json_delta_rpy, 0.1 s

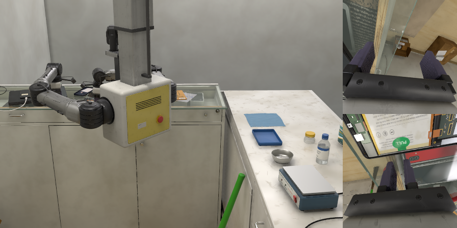R 549 -141 14, 6 6 -100, 70 -72 0, 18. L 654 67 68, 0 0 -100, -83 56 0, 94. Base. Camera -1476 1177 866, 67 -64 -36, -69 -72 -1

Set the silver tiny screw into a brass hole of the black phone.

{"right": {"position": {"x": 0.0, "y": 0.0, "z": 1.1}}}
